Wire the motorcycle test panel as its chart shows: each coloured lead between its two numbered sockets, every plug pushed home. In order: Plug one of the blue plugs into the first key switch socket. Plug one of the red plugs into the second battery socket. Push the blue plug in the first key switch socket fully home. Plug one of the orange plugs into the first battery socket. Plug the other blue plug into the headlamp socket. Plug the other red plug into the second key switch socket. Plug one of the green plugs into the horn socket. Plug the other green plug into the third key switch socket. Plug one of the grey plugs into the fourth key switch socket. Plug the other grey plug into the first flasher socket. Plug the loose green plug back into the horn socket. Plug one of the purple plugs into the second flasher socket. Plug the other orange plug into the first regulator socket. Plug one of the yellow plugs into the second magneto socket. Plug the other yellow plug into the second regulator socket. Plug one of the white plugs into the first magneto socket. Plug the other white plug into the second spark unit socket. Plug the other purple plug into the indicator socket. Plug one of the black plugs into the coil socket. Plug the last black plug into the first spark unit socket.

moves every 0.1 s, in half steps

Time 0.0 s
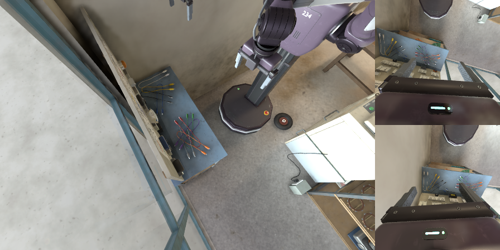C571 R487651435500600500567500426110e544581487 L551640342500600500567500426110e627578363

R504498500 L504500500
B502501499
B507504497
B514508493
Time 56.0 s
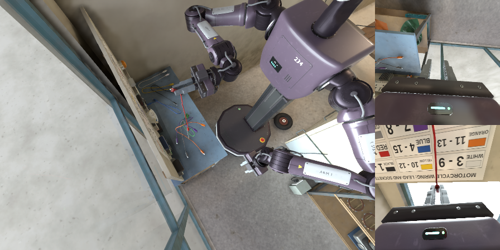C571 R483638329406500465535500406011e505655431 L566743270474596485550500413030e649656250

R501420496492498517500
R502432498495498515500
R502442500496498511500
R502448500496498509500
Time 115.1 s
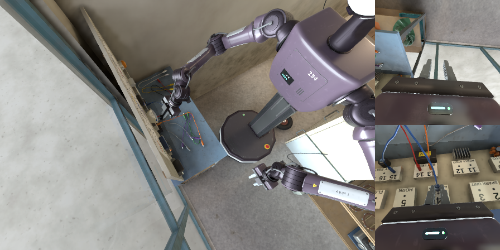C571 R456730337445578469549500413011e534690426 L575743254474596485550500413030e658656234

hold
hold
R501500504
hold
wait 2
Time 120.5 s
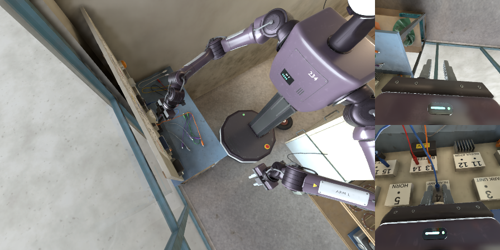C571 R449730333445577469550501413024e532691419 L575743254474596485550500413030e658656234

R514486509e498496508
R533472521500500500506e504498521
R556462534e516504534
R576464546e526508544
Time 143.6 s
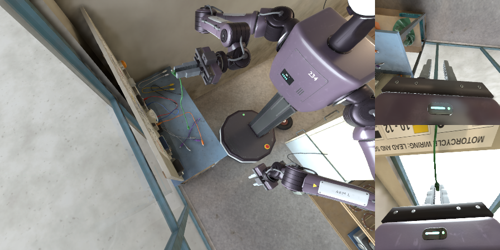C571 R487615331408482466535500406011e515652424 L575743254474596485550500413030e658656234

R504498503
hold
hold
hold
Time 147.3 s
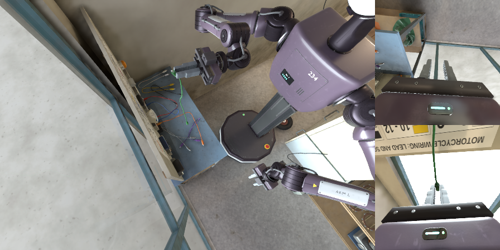C571 R486616331408482466535500406011e515651425 L575743254474596485550500413030e658656234

R487516502501500494500
R479526502502500492500
R473532503504502491500
R469540504504502489500e507480524
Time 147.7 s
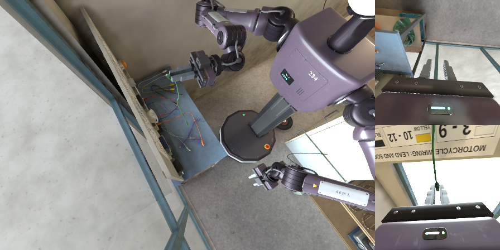C571 R482620331407486466534500406011e516647428 L575743254474596485550500413030e658656234

R464550505505500485500e511484535
R462556509506500483500e513498535
R459566510508498481500e517520536
R459570510508498481500e517534528
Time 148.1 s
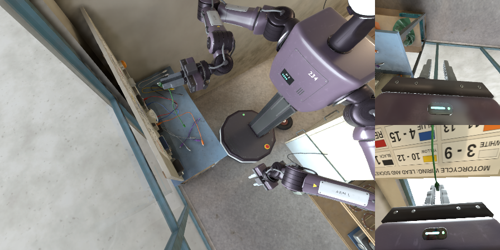C571 R472635332406502466534500406011e519648436 L575743254474596485550500413030e658656234

R463568513508498481500e515542517
R464570515508498479500e513546509
R466578518509496477500e514548509
R463592521509496473500e516548509
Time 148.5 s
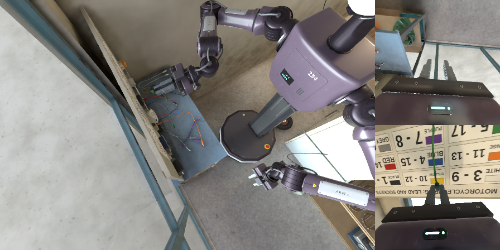C571 R463651334408519465536500407011e522658439 L575743254474596485550500413030e658656234

R461612531513494466500e519548508
R461636541517492458500e518544510
R462664558522490453500e522542511
R471678572524488450500e522538511
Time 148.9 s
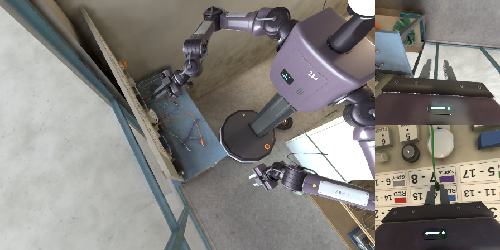C571 R455677341418545464541500409011e527668442 L575743254474596485550500413030e658656234

R486674581524488450500e519530508
R498654581521492455500e515524505
R509630577519494465500e514520503
R513608568516494473500e512518502
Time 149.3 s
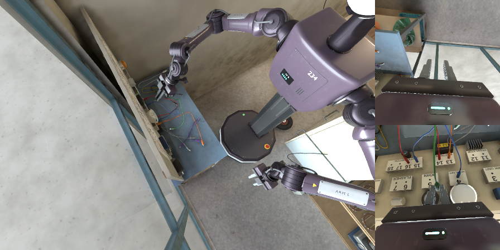C571 R452713358442575469548500412011e532673445 L575743255474596485550500413030e658656234

R515584558513496478500e508514502
R511558545509498486500e506510499
R509530526506500493500
R506510509
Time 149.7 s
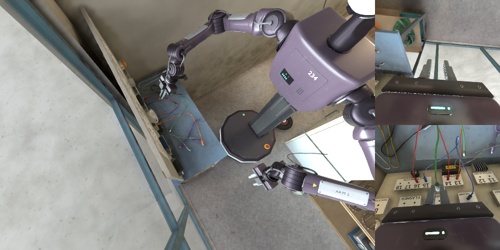C571 R454730370455585474550500413011e534675446 L575743255474596485550500413030e658656234

hold
R502496500500500500500
hold
hold
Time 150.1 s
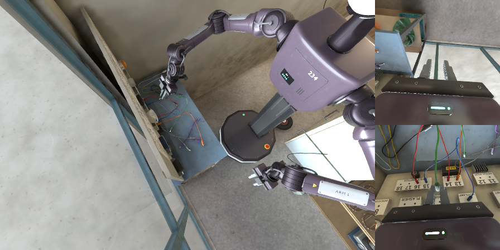C571 R455731370456586474550500413011e534675446 L575743255474596485550500413030e658656234

R484498491
R466496479
R455496472
R453496470
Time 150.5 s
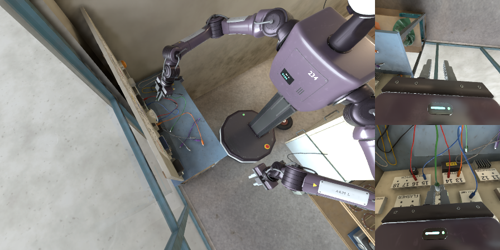C571 R449731367456586474550500413011e530676439 L575743255474596485550500413030e658656234

R462494476
R478496485
R491496494
hold
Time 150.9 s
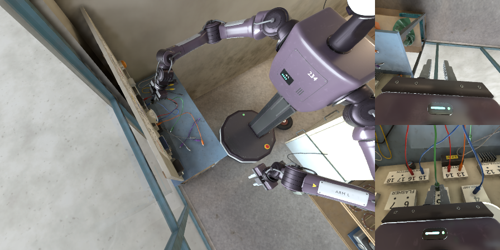C571 R442730362456586474550500413011e527677433 L575743254474596485550500413030e658656234

hold
hold
hold
hold
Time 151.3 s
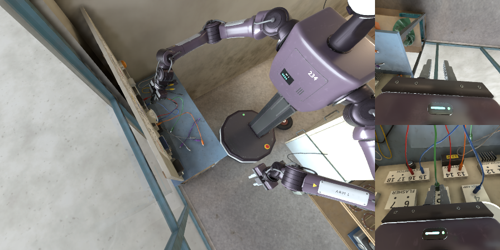C571 R441730362455586474550500413011e527677433 L575743255474596485550500413030e658656234

hold
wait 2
R502498500
hold
hold
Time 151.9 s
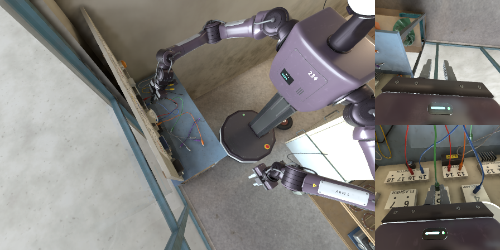C571 R441730362455586474550500413011e527677433 L575743255474596485550500413030e658656234

hold
hold
hold
hold
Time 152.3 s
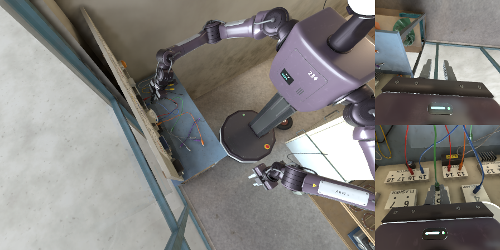C571 R441730362455586474550500413011e527677433 L575743255474596485550500413030e658656234

hold
R495498497
R487498491500500502500
R484498489
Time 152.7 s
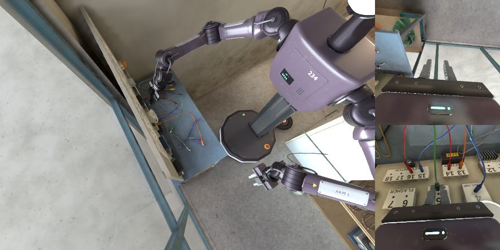C571 R439730361455586474550500413011e526677431 L575743255474596485550500413030e658656234

R482496488
R484496491
R487498493
R489498496
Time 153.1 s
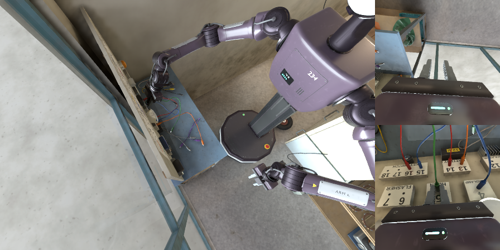C571 R436730359455586474550500413011e524676427 L575743255474596485550500413030e658656234

R491498494
R487498491
R486498491
R484498491
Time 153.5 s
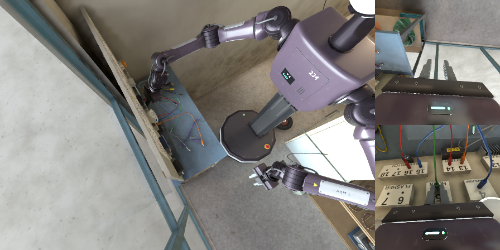C571 R435730359456586475550500413011e523676424 L575743255474595485550500413030e658656234

R482498490497502504500
hold
hold
hold
R487496493501502496500
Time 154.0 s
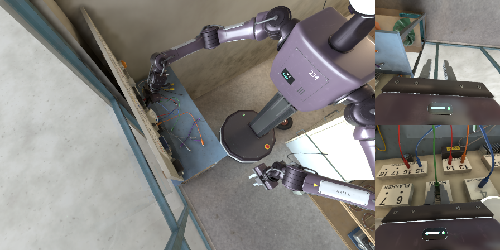C571 R434730358456586475550500413011e522675423 L575743255474595485550500413030e658656234

R487494493506500491500
R487496493502494498500
R487496495494488509500
R488496498489492516500
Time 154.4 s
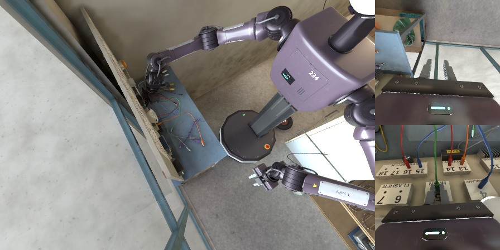C571 R433730358461589475554500416011e521673419 L575743254474596485550500413030e658656234

R489498496488498520500
R489498494488506518500
R491498494491514513500
R491498492497518505500
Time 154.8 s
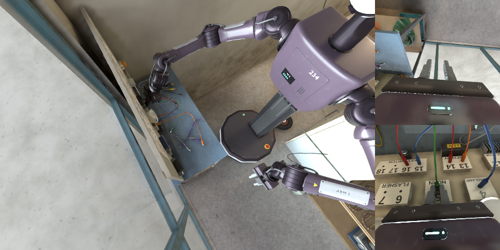C571 R433730358451583472551501414011e524677426 L575743255474595485550500413030e658656234

R491498492500516498500
R491496492502510490500
R489496494505504487500
R489496494504496489500
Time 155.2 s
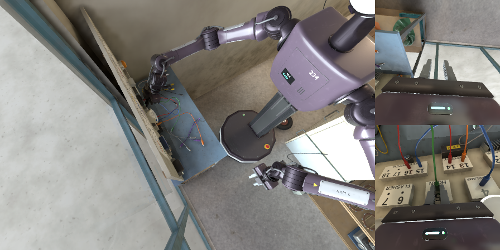C571 R433730358456587479545501411011e522676420 L575743255474595485550500413030e658656234

R489496496501492494500
R489498496495494505500
R489498496491498514500
R489498496493500515500
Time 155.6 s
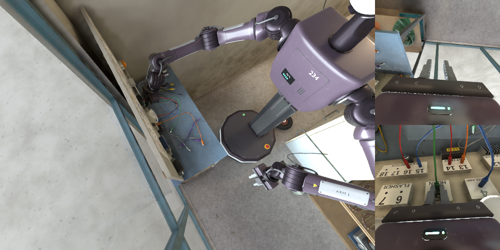C571 R433730358457587476550500413011e522675421 L575743255474595485550500413030e658656234

hold
R491496494
hold
hold
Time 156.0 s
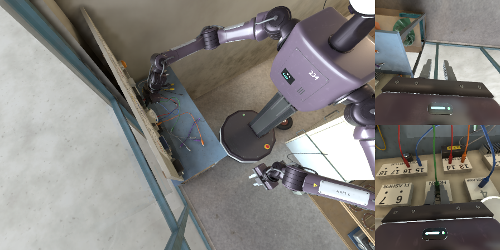C571 R433730358456586475550501413011e523676422 L575743255474596485550500413030e658656234

R498496500
R505496503
R507496504
hold
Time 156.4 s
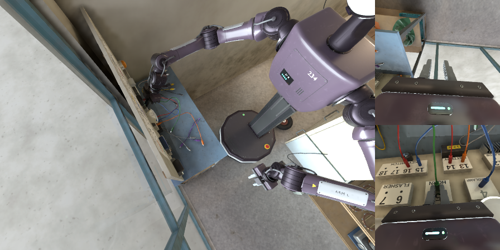C571 R433730358455585475550501413011e523677424 L574743254475596485550500413030e658656234

R506496501498500500500
hold
hold
hold
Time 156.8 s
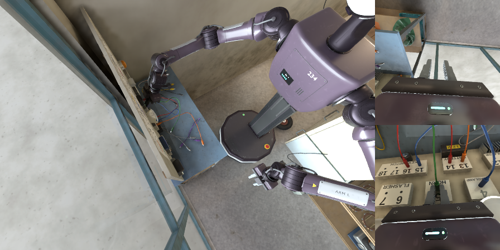C571 R433730358455585474550500413011e524677424 L575743255474596485550500413030e658656234

R505496503500500500513
hold
hold
hold
hold
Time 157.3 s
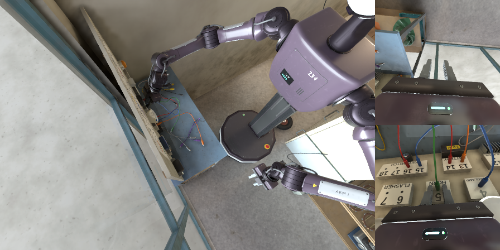C571 R434730358454585474550500413024e524677425 L575743255474596485550500413030e658656234

hold
R504496501
R518480510
R539464520500500500506
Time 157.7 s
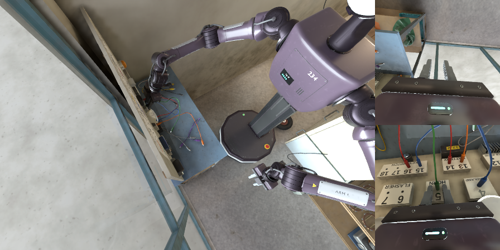C571 R435728359455585474550500413024e524677426 L575743254474596485550500413030e658656234

R572462527
R602470531500500498500e528496565
R617488528503500496500e531492568
R624504523503500496500
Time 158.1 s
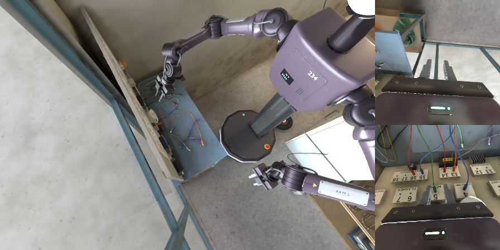C571 R455722364455586475549501413030e530675441 L575743255474596485550500413030e658656234

R624512521501500496500
R622510521501500496500
R610508520501500494500
R594508517
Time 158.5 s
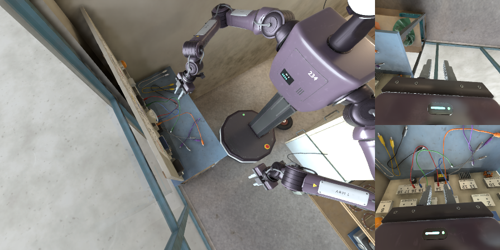C571 R478724368456587476549500413030e539671454 L575743255474596485550500413030e658656234

R569506512
R545504509502498498500
R522502504
R508502502500500498500
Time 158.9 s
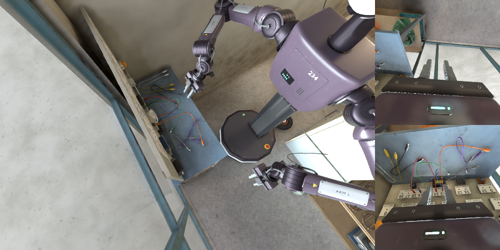C571 R491725370458588476550501413030e541668458 L575743255474596485550500413030e658656234

hold
hold
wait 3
R502498502
hold
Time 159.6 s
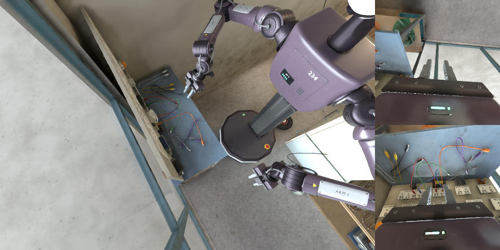C571 R491725370458588477549500413030e541668458 L575743255474596485550500413030e658656234

hold
hold
B503503500
B512511500
B524521500
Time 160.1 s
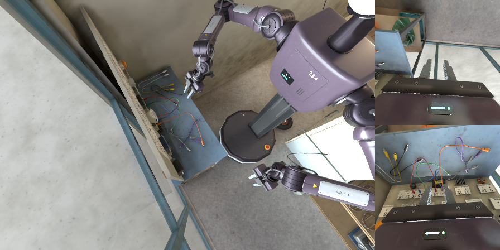C571 R490725369458588476549500413030e540668455 L574743253474595485550500413030e657656232

B534529500
B539533500
B537532500
B529526500
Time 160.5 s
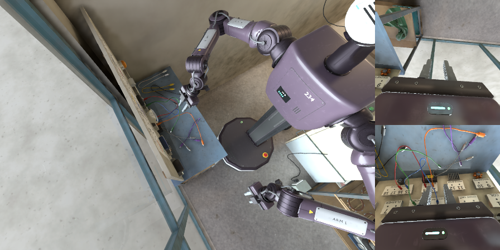C571 R484725350458588477549500413030e533668435 L567744234475596486550500413030e650656212

B517515499
hold
hold
hold
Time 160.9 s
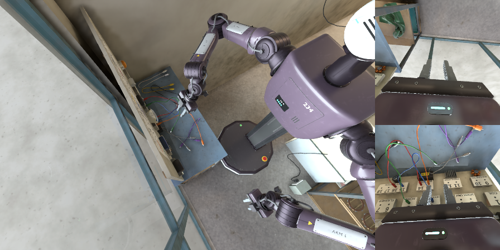C571 R482725343458588477549500413030e532666432 L565743227474595485550500413030e648656206

hold
hold
hold
hold
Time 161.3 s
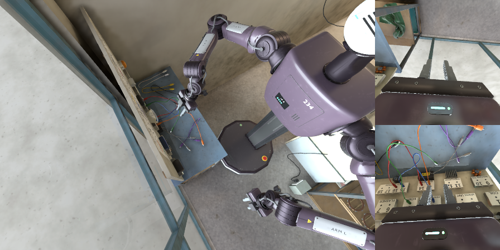C571 R481725343458588477549500413030e532668431 L565744227475596485550500413030e648656207

hold
hold
hold
R500500500
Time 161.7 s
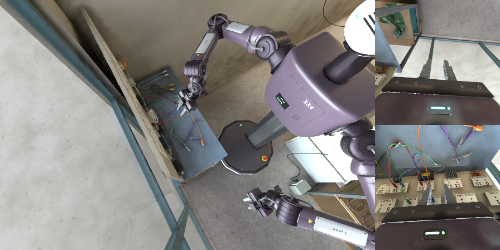C571 R481725343458588477549500413030e532667431 L565743227474595485550500413030e648656207

R499504494
R500514490496500497500e497506493
R499526484495502497500e495504495
R496536479493504496500e492508488
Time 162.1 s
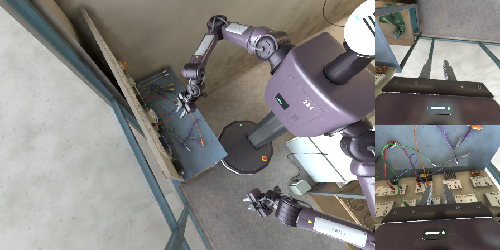C571 R481728341459588475549498413030e531668430 L565743227474596485550500413030e648656207

R493546472493504496500e489512484
R492556470493504496500e487512483
R489564471493506496500e486512481
R488570477492506498500e487512481
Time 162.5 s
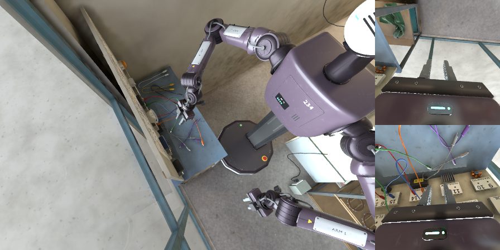C571 R478741334461588472545491411030e529671426 L565743227474596485550500413030e648656207

R485572483495506503500e487510481
R483574493497506505500e488510479
R480572500499506506500e486508479
R478568508502506509500e484506478
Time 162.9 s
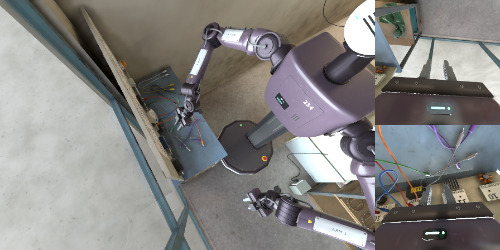C571 R474758332458586472541491409030e526673422 L565743227474596485550500413030e648656207

R477560514504504511500e486506479
R478550518504502511500e487504481
R482540521504502511500e489502484
R484528517504502511500e491502486
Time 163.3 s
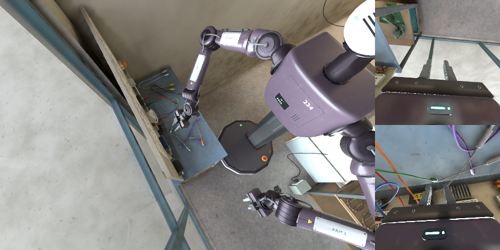C571 R469770335451584476540497408030e523673418 L565743227474596485550500413030e648656207

R487518514502500509500e494504489
R494510511501500504500e495502493
R499504506
hold
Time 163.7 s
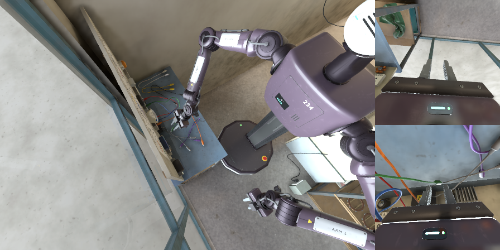C571 R467773337447582477539500408030e522673417 L565743227474596485550500413030e648656207

hold
R496504497507502487507
R489510496511504474500
R485512495514506470500
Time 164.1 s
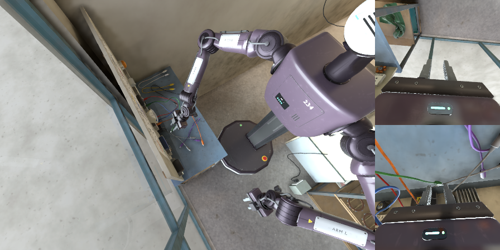C571 R466774337455587481538500407030e520674413 L565743227474596485550500413030e648656207

R487514495514506470500
R493520496509504477500
R500524500
R504516503
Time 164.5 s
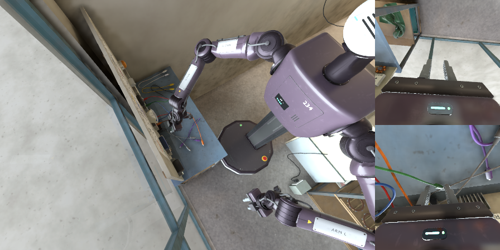C571 R463778336469594489535500406037e517678404 L565743227474596485550500413030e648656207

R501504504500500500500
R500498502
R500498500500500500463
hold
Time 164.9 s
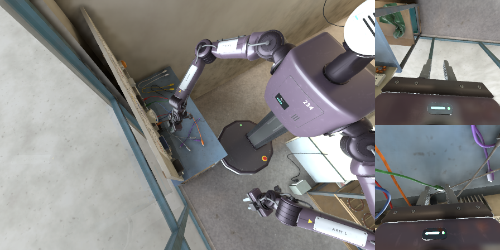C571 R463779336469595489535500406037e517678404 L565743227474596485550500413030e648656207

R502498500
hold
hold
hold
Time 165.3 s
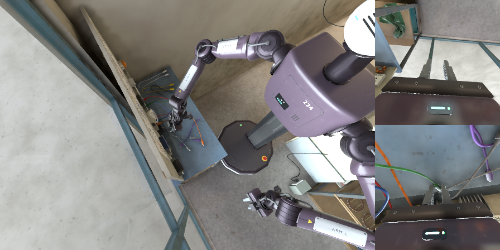C571 R464779336469594489535500406011e517678404 L565743227474596485550500413030e648656207

hold
hold
hold
hold
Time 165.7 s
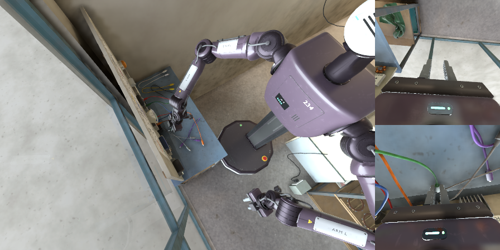C571 R464779336469594489535500406011e517678404 L565743227474596485550500413030e648656207

hold
R521486508499500504500
R542468517496498509500
R560444526493496517500
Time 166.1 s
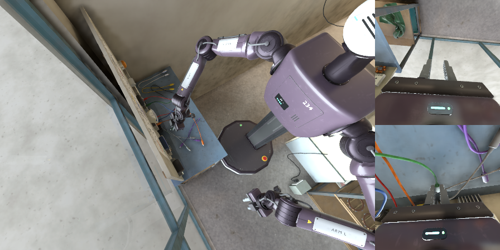C571 R468776338466593487536500407011e519676410 L565743227474596485550500413030e648656207

R570424537492494521500
R567408544491492523500e535428589
R554400547489490522500
R543398549489488522500
